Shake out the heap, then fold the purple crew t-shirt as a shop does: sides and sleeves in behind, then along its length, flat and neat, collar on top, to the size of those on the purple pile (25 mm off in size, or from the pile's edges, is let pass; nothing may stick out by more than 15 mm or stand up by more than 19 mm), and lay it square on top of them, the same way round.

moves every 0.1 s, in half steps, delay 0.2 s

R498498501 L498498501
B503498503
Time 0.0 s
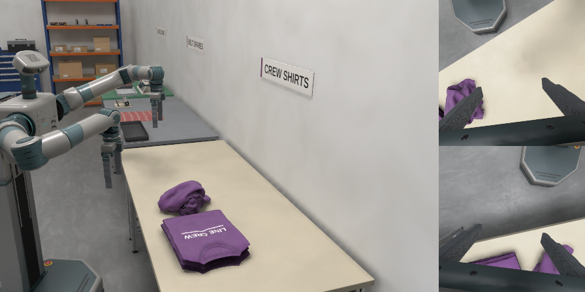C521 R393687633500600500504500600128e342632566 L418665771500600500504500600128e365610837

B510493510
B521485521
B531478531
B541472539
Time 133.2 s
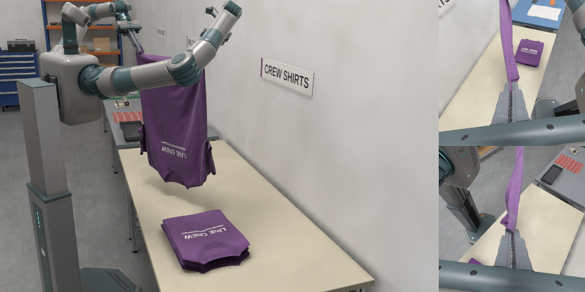C521 R478571694451576542566500575004e469567608 L403571758548576457434499425003e306533841

R495498496
R495498498500500500500
hold
hold
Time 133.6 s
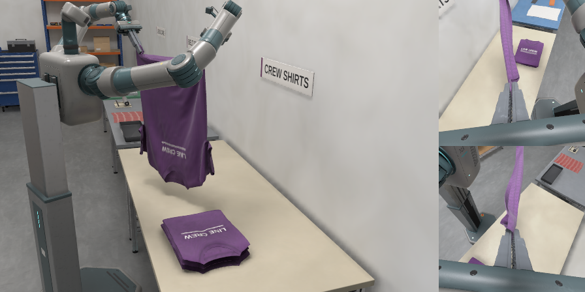C521 R478571693452577542566500575004e469567608 L403570757548576457434499425003e306533841

hold
hold
hold
hold
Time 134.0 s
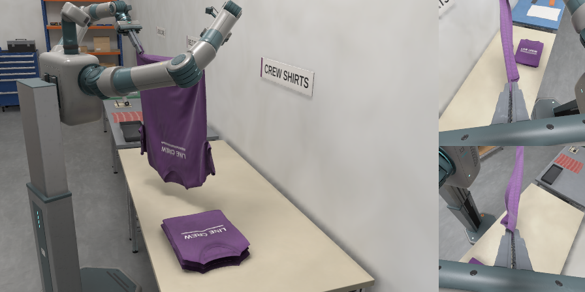C521 R478571693451577542566500575004e469567608 L403571758548576457434499425003e306533841

R497498515501498497500 L490498508500498500500
R499498535503496494500 L487498518500494500500
R502500561505494488500 L481500531501490502500
R503500579506494485500 L477502540501486502500
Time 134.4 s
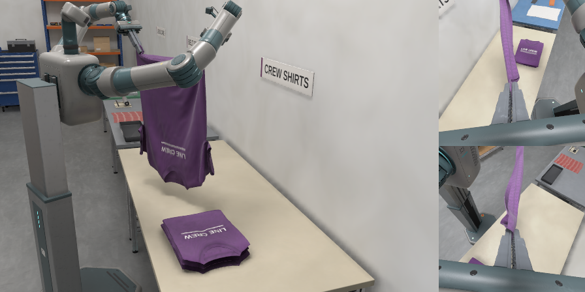C521 R478571693452577542566500575004e469567608 L403571758548576457434499425003e306533841

R504500594508492482500 L473502547501484502500
R505500603509492479500 L471500551501482502500
R507500608509492479500 L469500552502482503500
R508500610509492479500e519466567 L468502554502480503500
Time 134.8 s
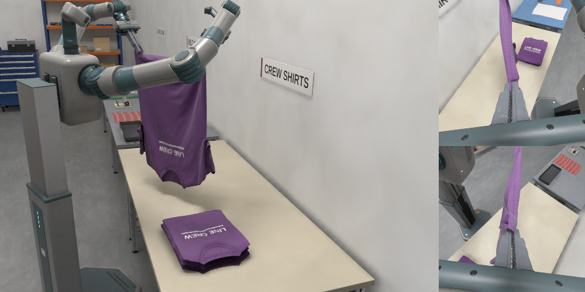C521 R479571705455578543563493578004e472564614 L401571763551577461440499420003e301534842

R508500610511492478500 L468502554502480503500
R508500610511490478500 L469502556502480503500
R506500609511490478500 L468502554502480503500e451512502
R504500610511492478500 L472502552501480502500e454510500
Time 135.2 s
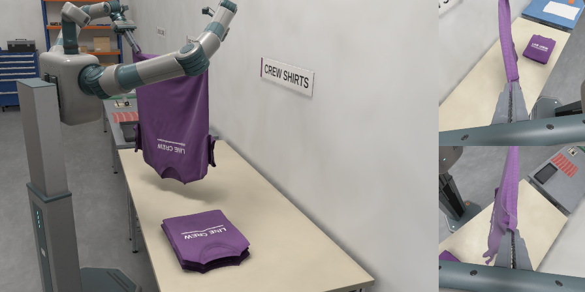C521 R481572722462581545557482580004e475559625 L397571772553578467448499414003e293536843

R502500611511492478500 L474502551499480503500e459510500
R502500611511492478500 L477502549500480504500e464510502
R502500611511492478500 L476500548502482503500e468510500
R502500611512492480500 L479500548502482503500e470510499
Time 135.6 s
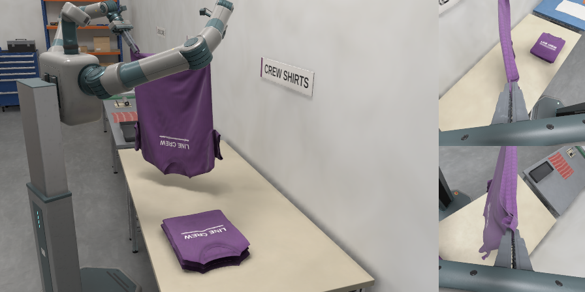C521 R482572740469583547550472582004e478555637 L393572781556579473458498409003e284537843

R501500609512492480500 L479500548502480503500
R500500610511492478500 L479502548502480503500
R501500609511492478500e498478583 L478502547502480503500
R500500610509492479500e497484584 L478502547502480503500
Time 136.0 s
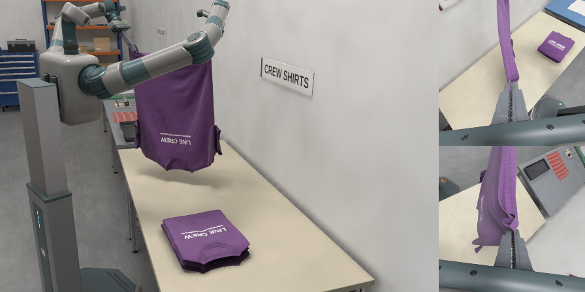C521 R483573759476583550542462582004e479552649 L390572789557580479468498405003e279539843

R499500608511492478500e495484585 L480500546501482502500
R497500609511492478500e494490588 L482500546501482502500
R496500608511490478500e491492587 L484500545501482502500
R496500608510492481500e488492589 L487502546502480503500
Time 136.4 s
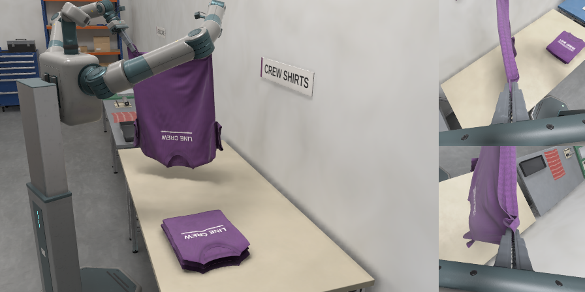C521 R483573777483583553533454582004e479549663 L387573797557581486479498402003e274541843

R494500609510492481500 L489502545502480503500
R494500609512492480500 L488502544502480503500
R494500609511492478500 L488500544501482502500
R493500607511492478500 L488500544502482503500
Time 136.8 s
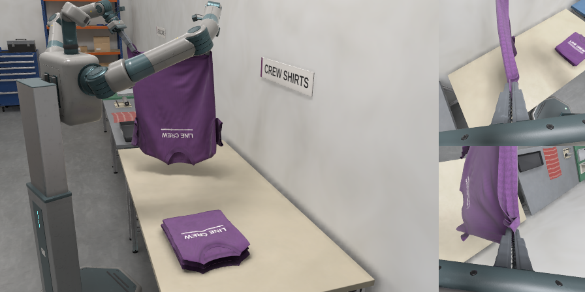C521 R483574795489582557523447581004e477547677 L385574805557582492489498401003e271542842

R493500607511492478500 L488500544502482503500
R492500610511492478500 L488500544502480503500
R491500608511492478500 L489500543499480503500
R491500608511492478500 L492500543501480502500
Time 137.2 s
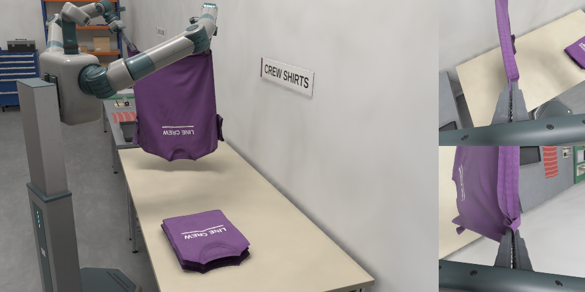C521 R482574813495579561513440579004e474547692 L383574813557582498499499400003e269543842

R489500607512492480500 L495500544501480502500
R488500605512492480500 L497502543502482503500e502496499
R488500605512492480500 L498500542502482503500e504496500
R488500605511492478500 L498500542502482503500e503494498
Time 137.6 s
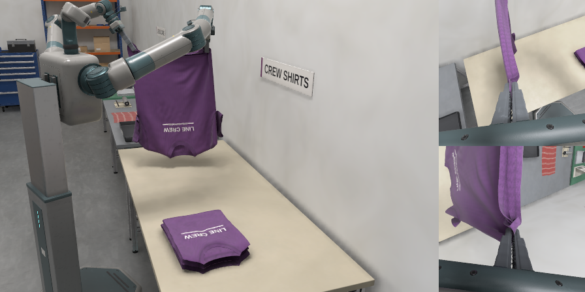C521 R480575832500577564502436576004e468548707 L382575820556583505510499401003e267544842

R488500605511492478500 L498500542502480503500
R487498604511492478500 L497500543502480503500
R485498600512492480500 L497500540502482503500
R488498594510494481500 L498500538501484502500
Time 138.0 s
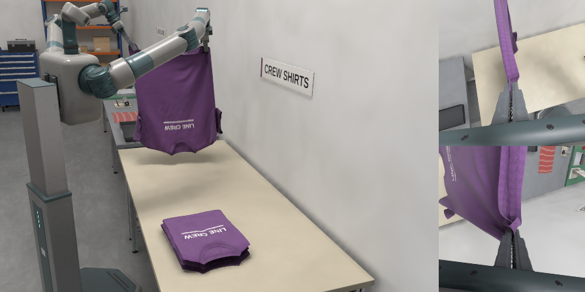C521 R479575849505573568490432573004e459550722 L382575828554584511520499402003e267544842

R490498577509494483500 L498500529501486502500
R492498559507496487500 L498498522501488502500
R495500532506498490500
R498498513
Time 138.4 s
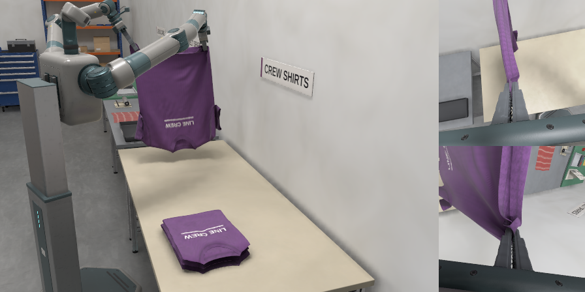C521 R476575866509569572480430569004e446554738 L382576835551584516530500404003e268543842

R501498497504502495500 L500496496
hold
R500498491502502499500
L498498497
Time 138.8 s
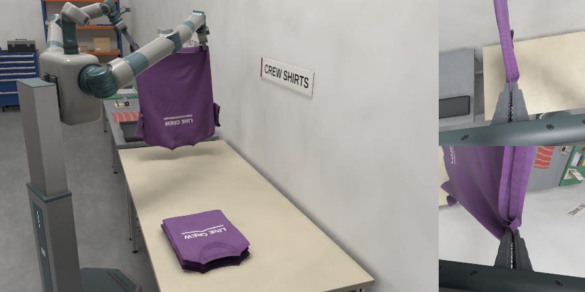C521 R476575871511567574476430567004e440555744 L381576837550585518533500406003e268543842

hold
hold
hold
hold
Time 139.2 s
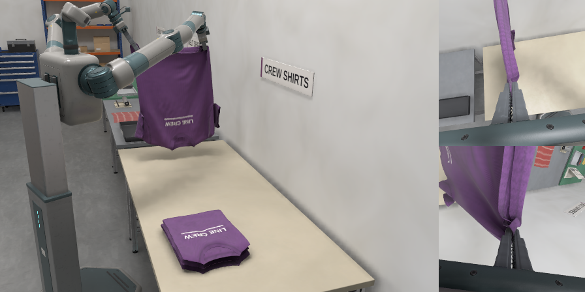C521 R476576871511567574477430567004e441555744 L382576837550585518533500406003e268543842

hold
hold
hold
hold
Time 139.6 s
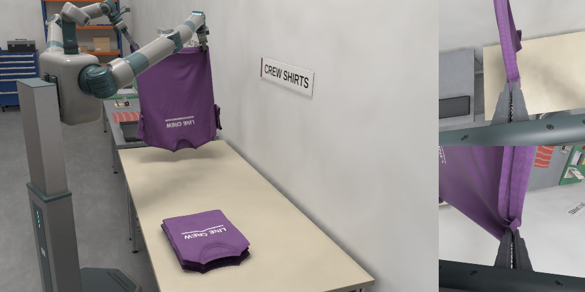C521 R476575871511567574477430567004e441555743 L381576837550585518533500406003e268543842

hold
hold
hold
R500506488 L500506491499500503500
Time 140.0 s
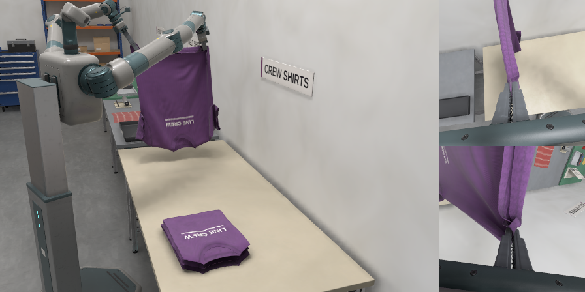C521 R476575871511567574477430567004e441555744 L381576837550585518533500406003e268543842

R503518485 L502518487
R503534477499500498500 L504534482498500505500
R508548473 L505546476498500505500
R508556468497500499500 L507556471497500506500e517506509
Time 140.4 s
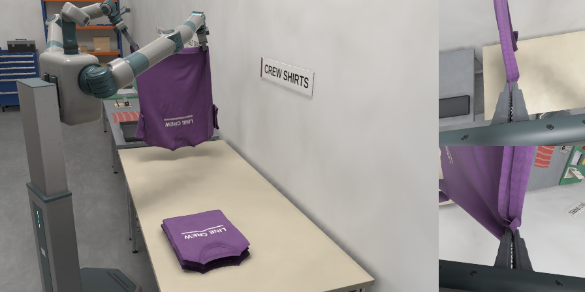C521 R476576871511566574477430567004e442555742 L381577837550585517533500405003e269543842

R510562465497500499500 L508560468497500506500e518504508
R509564463496500500500 L507562464496500509500e524502510
R510564460 L508560461e530502509
R512560456496498500500e539520467 L511558457498500508500e534500508
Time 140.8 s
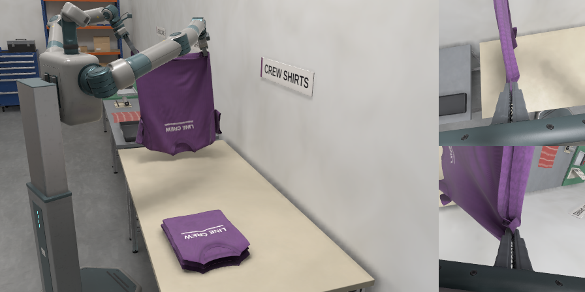C521 R477585867512567573476430568004e451558736 L383585833547587516533500405003e271544843

R515556453e539518462 L513556454e536496507
R515554448496498500500e539516462 L514552451498500505500e541494507
R515552446 L515552448498500505500e542492506
R517552445496500500500 L515550446498500505500e548492508
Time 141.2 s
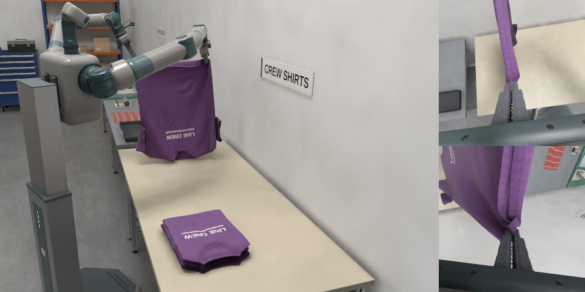C521 R479595861511569572476432569004e459560729 L385595828544589515533500406003e275544844

R517552445496498500500 L515550446498500505500e550492507
R517550445 L516548443497500506500e556490506
R517552445496498500500 L515548446e557490503
R517550445 L515548444498500505500e561492503
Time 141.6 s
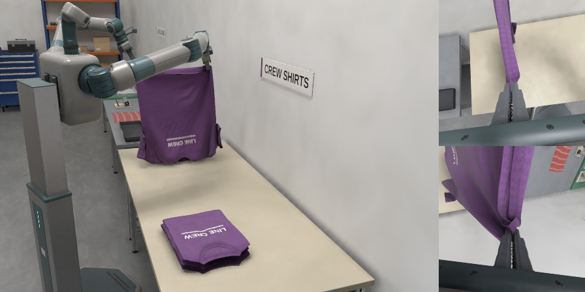C521 R482603854511570570476433570004e465562721 L387604820542590515533500406003e282542845

R517550445497498502500 L516548443498500505500e564492503
R517550445497498502500 L515548444e567494502
R519550444494498501500 L516548443498500505500e570494502
R517552445 L516550443e571494500
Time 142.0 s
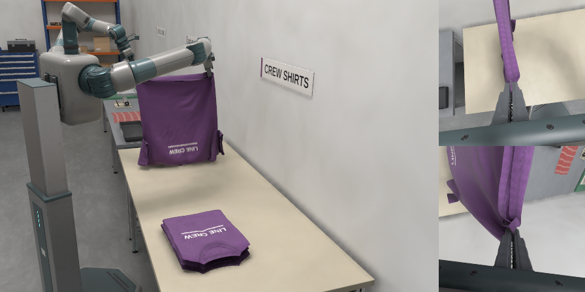C521 R484612846510572569475435571004e471565713 L390612812539591514533500406003e291541845

R517550445496500500500 L517550445498500505500e575498499
R517550445496500500500 L515550446497500506500e576500497
R517550445496498500500 L515550444e578504496
R517550445496498500500 L515548444497500504500e578506493
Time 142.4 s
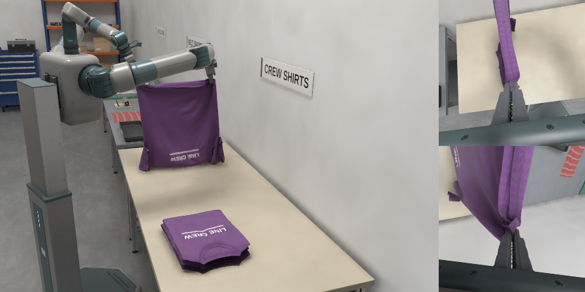C521 R487620837509574567475436573004e475568706 L393620804537592513533500406003e302539845

R517552445496498500500 L515548444497500504500e580508492
R515550446 L515548446498500505500e582510491
R517550445496498500500 L515550446e584512490
R515550446 L515550446498500505500e586516486
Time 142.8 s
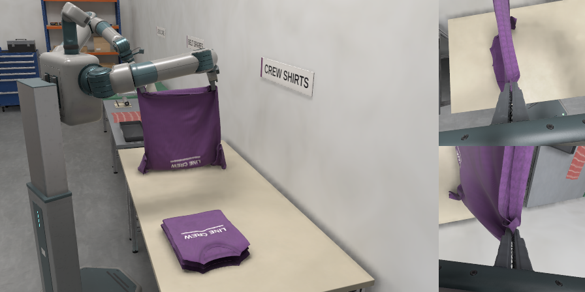C521 R490629829508575566475438574004e479571699 L396628795535593512533500406003e315539843

R515550446496498500500 L513550445498500505500e585518485
R515550446 L513550445e584524486
R516550447496498500500 L513550445497500504500e582528482
R516550447496498500500 L514550447497500504500e579530481
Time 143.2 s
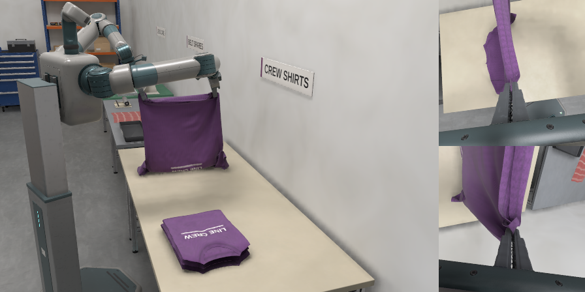C521 R493637821507576564474439575004e482575692 L399637787532594511533500406003e329541841

R515550448 L514550447498500505500e579530481
R515548448496500500500 L513548449498500505500e577532478
R515544453496500500500 L512544452498500505500e569530480
R512536459 L509536458e557528482
